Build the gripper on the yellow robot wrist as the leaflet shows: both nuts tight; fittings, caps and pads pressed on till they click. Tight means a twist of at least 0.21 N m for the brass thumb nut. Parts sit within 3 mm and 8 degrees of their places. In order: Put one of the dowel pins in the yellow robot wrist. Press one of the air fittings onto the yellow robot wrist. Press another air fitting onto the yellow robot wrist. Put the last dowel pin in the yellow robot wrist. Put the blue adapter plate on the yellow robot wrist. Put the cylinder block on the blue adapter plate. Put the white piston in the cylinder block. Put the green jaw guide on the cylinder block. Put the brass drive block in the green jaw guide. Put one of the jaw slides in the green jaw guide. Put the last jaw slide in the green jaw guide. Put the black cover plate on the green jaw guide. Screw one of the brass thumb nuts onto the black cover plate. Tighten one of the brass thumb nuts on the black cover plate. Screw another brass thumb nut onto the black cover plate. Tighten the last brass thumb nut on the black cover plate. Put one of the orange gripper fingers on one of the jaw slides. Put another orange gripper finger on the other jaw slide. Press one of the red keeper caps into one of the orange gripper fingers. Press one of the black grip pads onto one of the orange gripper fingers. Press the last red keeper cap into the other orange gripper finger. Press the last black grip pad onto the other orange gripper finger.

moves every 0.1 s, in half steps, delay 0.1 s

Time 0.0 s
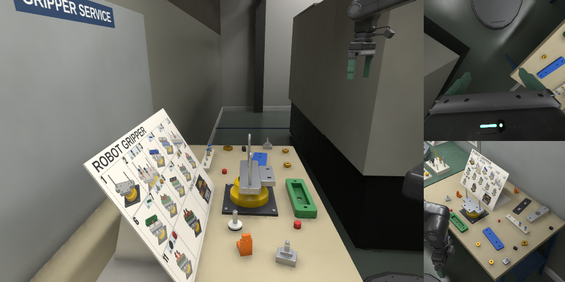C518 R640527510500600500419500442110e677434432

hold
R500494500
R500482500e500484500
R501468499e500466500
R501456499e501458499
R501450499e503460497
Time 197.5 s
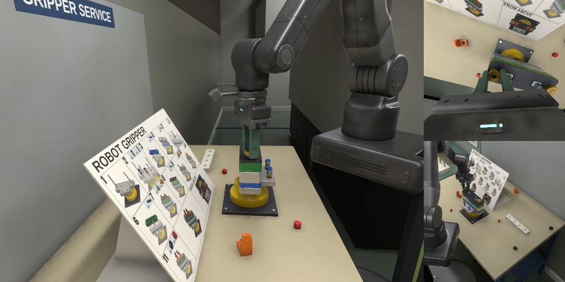C518 R521560403500600500478500597026e571425415

R503498500499600499500
R501498501500602500500
R503498500500602500500
R503498500500602500500
R503498500500602500500
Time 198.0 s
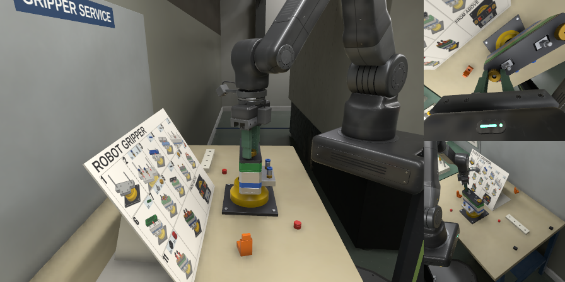C518 R521560403500600500567500574026e571425415

R503498500500602500500
R503498500500602500500
R503498500500602500500
R503498500500602500500
R503498500500602500500
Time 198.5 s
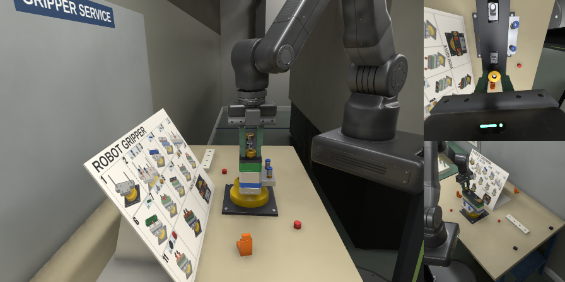C518 R521560403500600500599500485026e571425415

R501498501500602500500
R500498500500600500500
R500498500500600500500
R500498500500602500500
R500498500500602500500
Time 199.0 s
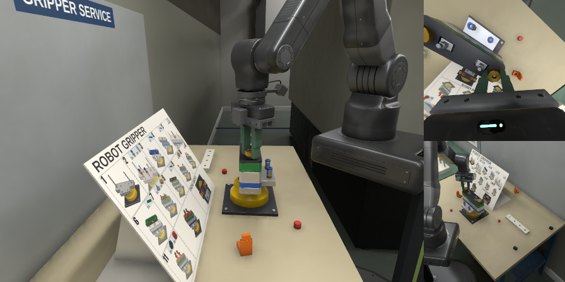C518 R521560403500600500543500410026e571425415

R500498500500602500500
R501498501500602500500
R501498501500602500500
R501498501500602500500
R501498501500600500500
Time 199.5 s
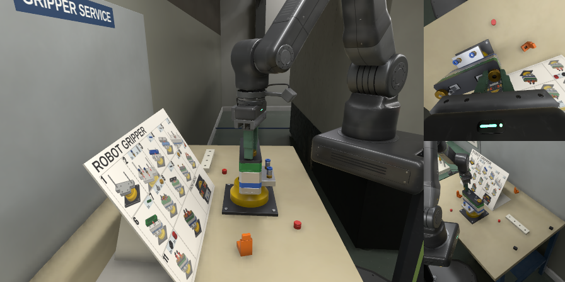C518 R521561403500600500449500414026e571425415

R501498501500600500500
R501498501500602500500
R501498501500602500500
R501498501500602500500
R501498501500602500500
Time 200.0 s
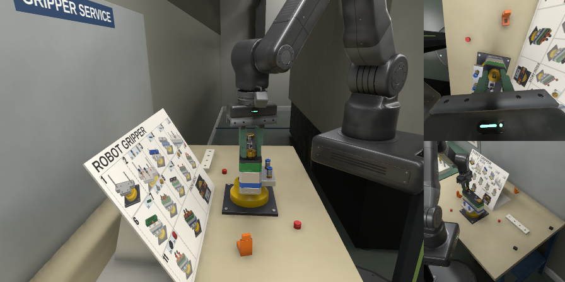C518 R521561403500600500400500494026e571425415

R501498501500598500500
R501498501500582500500
R501498501500562500510
R501498501500534500506
hold
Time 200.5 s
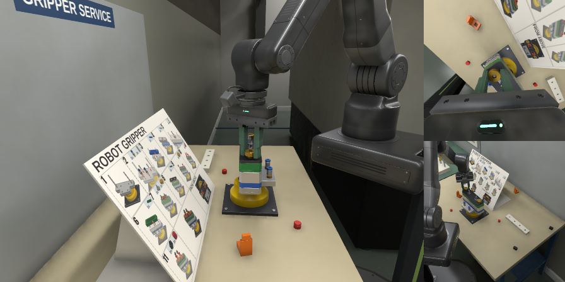C518 R521561403500600500423500564026e571425415

hold
R501498501500492500500
R501500501500456500500
R501500501500416500500
R501498501500398500500
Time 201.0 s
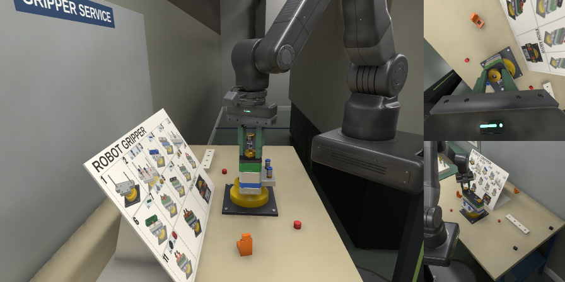C518 R521561403500600500411500546032e571425415

R501498501500396500500
R501500501500396500500
R501500501500394500500
R500498503500394500500
R500498503500396500500
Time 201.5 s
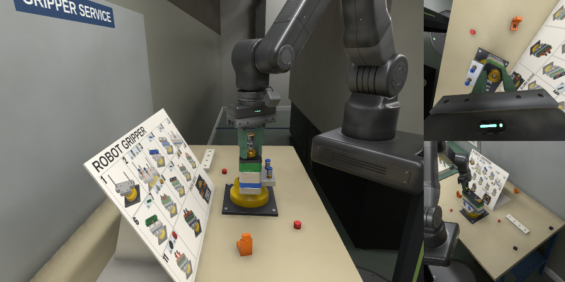C518 R521561403500600500414500449032e571425415

R501500501500396500500
R501500501500394500500
R501498501500394500500
R501498501500396500500
R501500501500396500500
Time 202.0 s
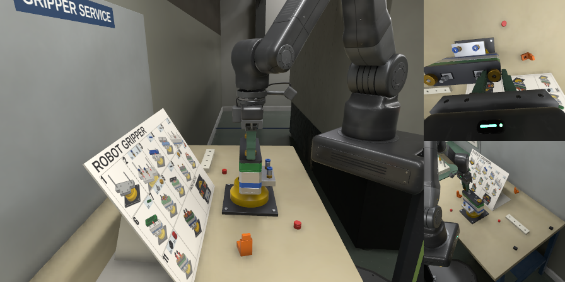C518 R521560403500600500498500400032e571425415

R501500501500396500500
R501498501500396500500
R500498503500394500500
R500500503500394500500
R501500501500396500500
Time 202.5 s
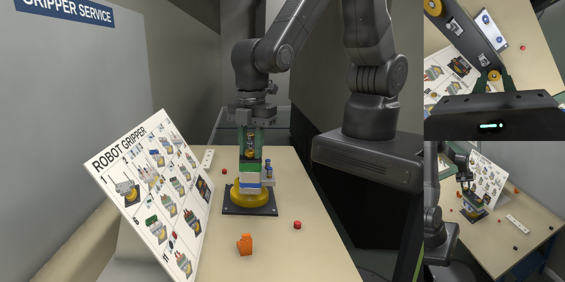C518 R521560403500600500584500445032e571425415

R501498501500396500500
R501498501500396500500
R501500501499396501500
R501500501499394501500
R501498501500394500500
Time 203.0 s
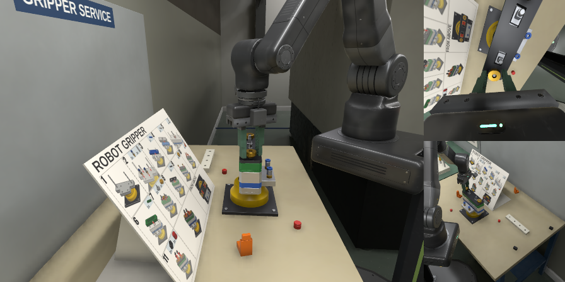C518 R521561403500600500591500541032e571425415

R501498501500396500500
R501500501500396500500
R500500503500396500500
R500498503500396500500
R501498501499402501468
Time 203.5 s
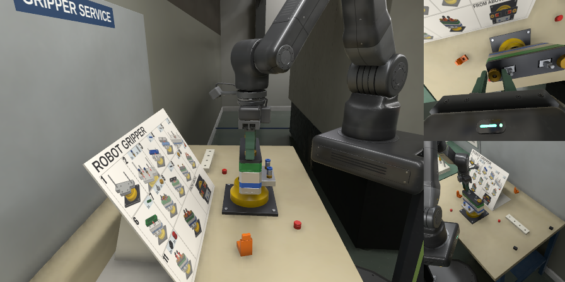C518 R521561403501600500514500599032e571425415

R501498501499434501500
R501500501500472500500
R501500501500492500500
hold
hold
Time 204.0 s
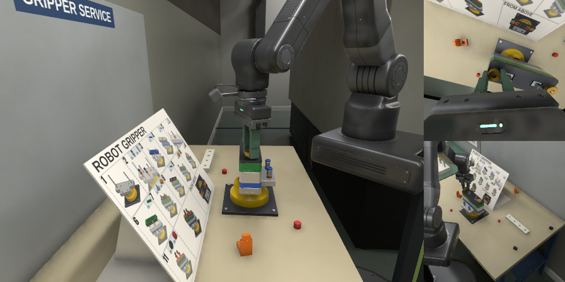C518 R521560403500600500473500596027e571425415

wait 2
R501500501500544500500
R501500501500588500500
R501500501500600500500
R501500501500600500500
R501500501500602500500
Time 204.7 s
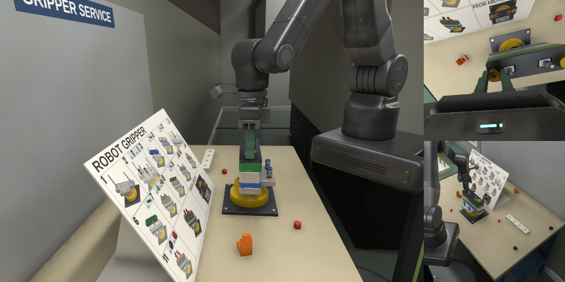C518 R521560403500600500534500594027e571425415

R501500501500602500500
R501500501500602500500
R501500501500602500500
R501500501500602500500
R501500501500602500500
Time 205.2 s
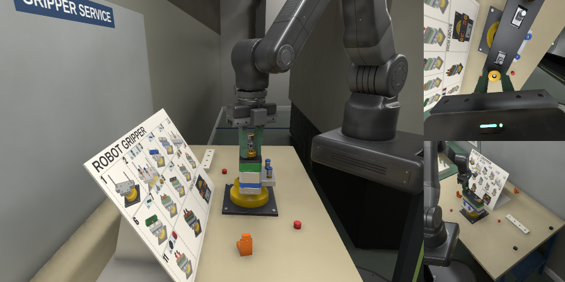C518 R521560403500600500597500524027e571425415

R501500501500602500500
R501500501500600500500
R501500501500600500500
R501500501500602500500
R501500501500602500500
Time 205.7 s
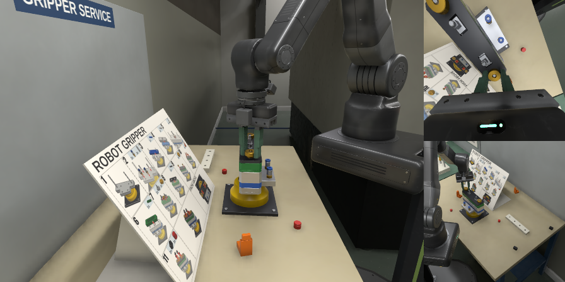C518 R521561403500600500574500433027e571425415

R501500501500602500500
R501500501500602500500
R501500501500602500500
R501500501500602500500
R501500501500602500500
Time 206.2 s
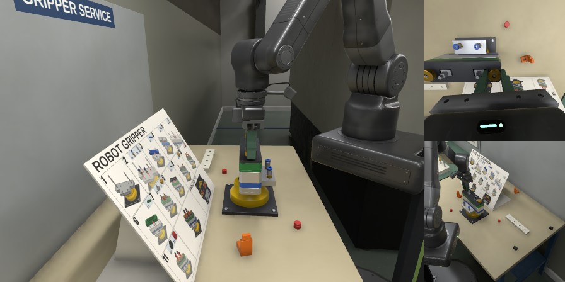C518 R521561403500600500486500401027e571425415

R503500500500602500500
R503500500500602500500
R503500500500600500500
R501500501500600500500
R501500501500602500500
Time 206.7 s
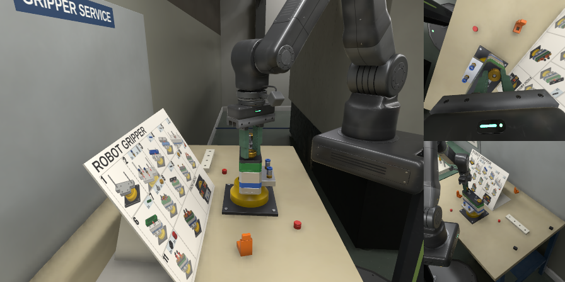C518 R521561403500600500410500456026e571425415

R501500501500602500500
R503500500500602500500
R503500500500598500500
R501500501500582500500
R501500501500562500510
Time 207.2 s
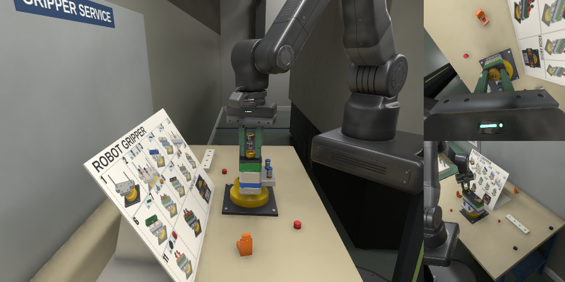C518 R521561403500600500412500548026e571425415

R501500501500534500505
hold
R501500501500502500500
hold
hold
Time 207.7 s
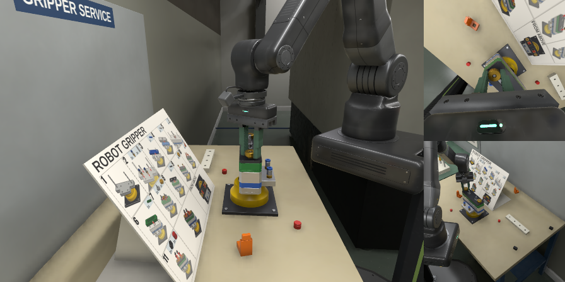C518 R521561403500600500425500566027e571425415

hold
hold
R501500501499492501500
R501500501499454501500
R501498501500416500500
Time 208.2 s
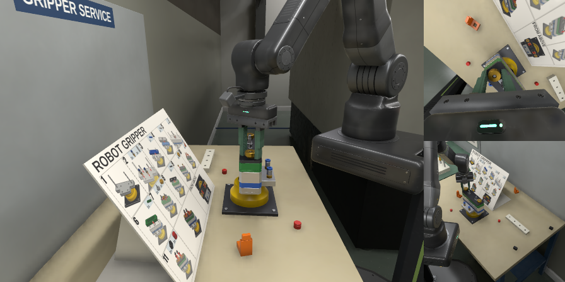C518 R521561403500600500420500560031e571425415

R501498501500398500500
R501498501500394500500
R501500501500396500500
R501500501500396500500
R501500501500396500500
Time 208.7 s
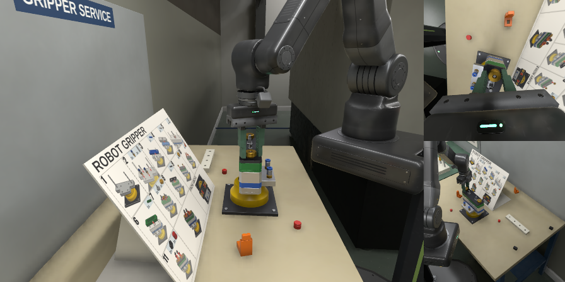C518 R521561403500600500405500468031e571425415

R500498503500396500500
R500498503500394500500
R501498501500394500500
R501500501500396500500
R501500501500396500500
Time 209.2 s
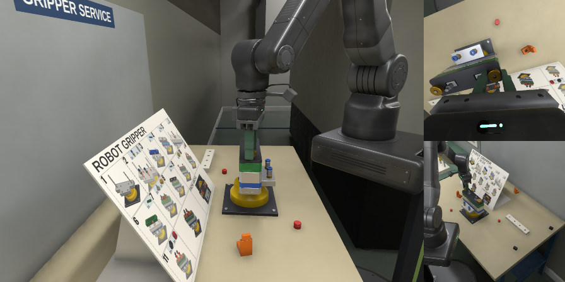C518 R521561403500600500477500403031e571425415

R501500501500396500500
R501498501500394500500
R501498501500394500500
R501498501500396500500
R501500501500396500500
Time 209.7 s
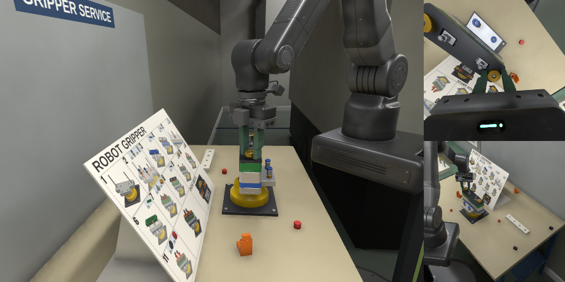C518 R521561403500600500570500429031e571425415

R499500501500396500500
R499500501499396501500
R501498501499394501500
R503498503500394500500
R501500501500396500500
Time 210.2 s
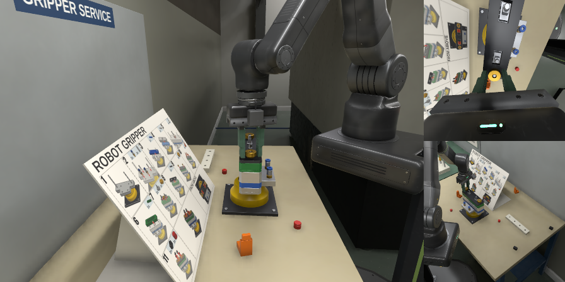C518 R521561403500600500598500522031e571425415

R501500501500396500500
R501498501500396500500
R501498501500394500500
R500500503499394501500
R500500503499396501500
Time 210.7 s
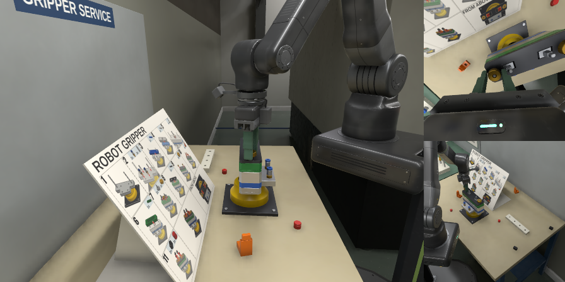C518 R521561403500600500533500594031e571425415

R501498501500402500468
R501498501500436500500
R501500501500472500500
hold
hold
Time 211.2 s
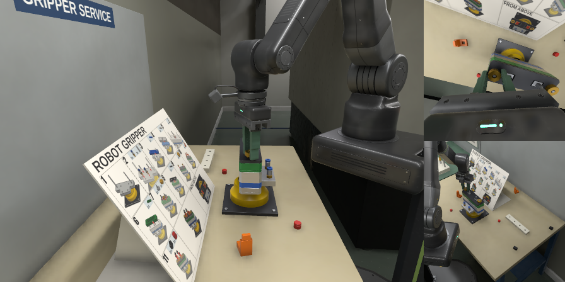C518 R521561403500600500473500596027e571425415

hold
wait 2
R501498501500544500500
R500498500500586500500
R500498500500600500500
R501498501500602500500
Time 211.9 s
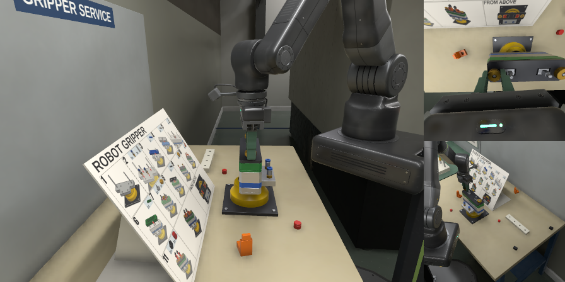C518 R521561403500600500515500599027e571425415

R501498501500602500500
R501498501500600500500
R501498501500600500500
R501498501501602501500
R501500501501602501500
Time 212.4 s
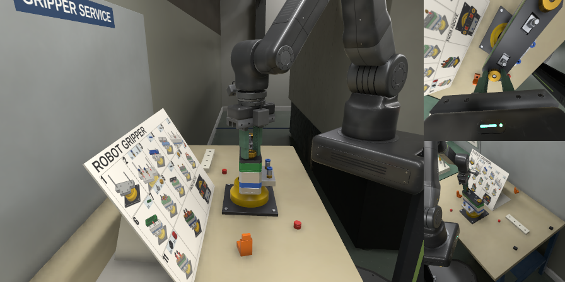C518 R521561403500600500590500543027e571425415

R501500501500602500500
R501500501499602501500
R501500501499602501500
R501500501500602500500
R501500501500602500500
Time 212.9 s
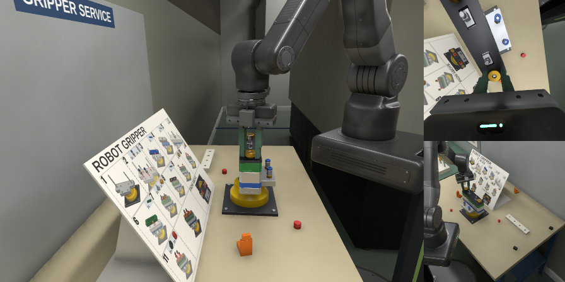C518 R521561403500600500586500448027e571425415

R501500501500602500500
R501500501500600500500
R501500501500600500500
R501500501500602500500
R501500501500602500500
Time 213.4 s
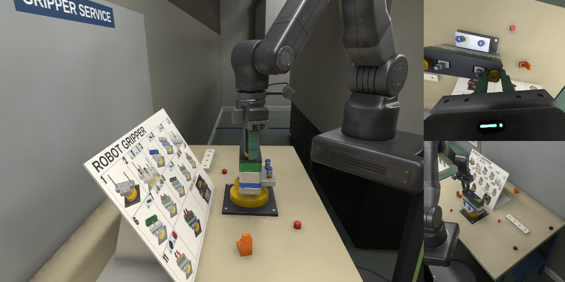C518 R521561403500600500506500400027e570425415

R501500501500596500500
R501500501500572500500
R501500501500548500500
R501500501500536500500
R501500501500534500500
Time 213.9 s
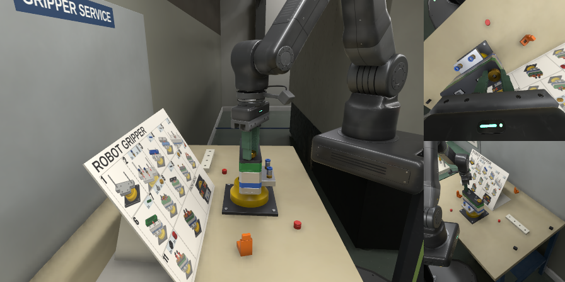C518 R521561403500600500440500420027e570425415

R501500501500534500500
R501500501500538500500
R503500500500562500500
R503500500500588500500
R501500501500598500500
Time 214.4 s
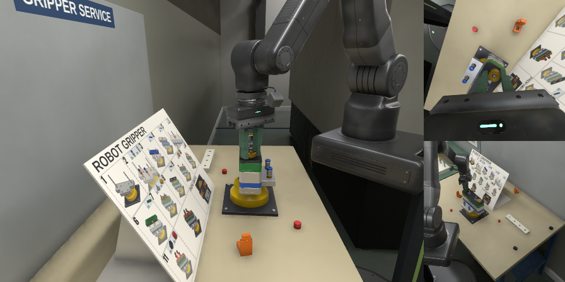C518 R521561403500600500410500457027e570425415

R501500501500600500500
R501500501500602500500
R501500501500598500500
R501500501500582500500
R501500501500562500510
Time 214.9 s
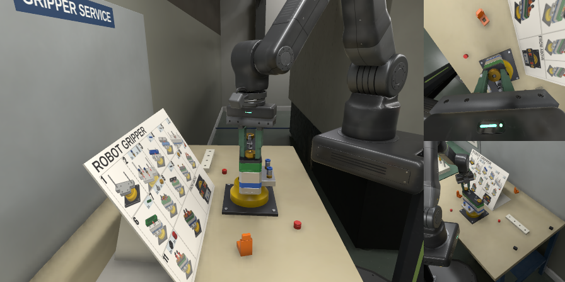C518 R521561403500600500412500547027e570425415

R500500500500534500505
hold
R500500500500502500500
hold
hold
